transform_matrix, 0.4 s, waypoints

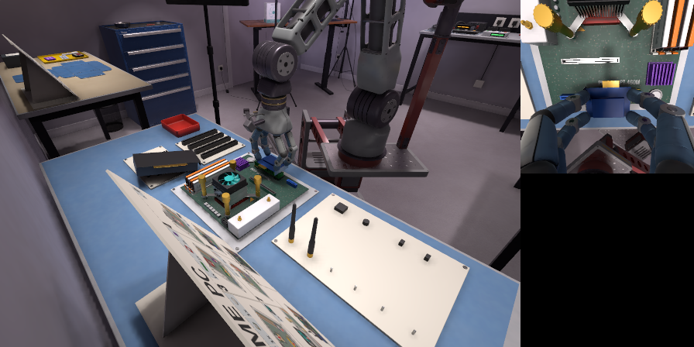R 562 -341 58, 0 0 -100, -72 -70 0, 52, tips 18 -32 146, 18 36 146, -18 36 146, -18 -35 146. Base. Camera 1159 -365 439, -81 -1 -59, -1 100 -1
matrix: 0.697 -0.717 0.003 0.562 -0.717 -0.697 0.003 -0.341 0.000 -0.005 -1.000 0.058; gripper: 0.052; thumb: 0.018 -0.032 0.146; index: 0.018 0.036 0.146; middle: -0.018 0.036 0.146; ring: -0.018 -0.035 0.146
base: 0.000 0.000 0.000

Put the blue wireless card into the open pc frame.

matrix: 0.675 -0.736 0.049 0.559 -0.737 -0.675 0.030 -0.339 0.011 -0.056 -0.998 0.049; gripper: 0.037; thumb: 0.018 -0.028 0.146; index: 0.018 0.025 0.145; middle: -0.018 0.025 0.144; ring: -0.018 -0.023 0.144
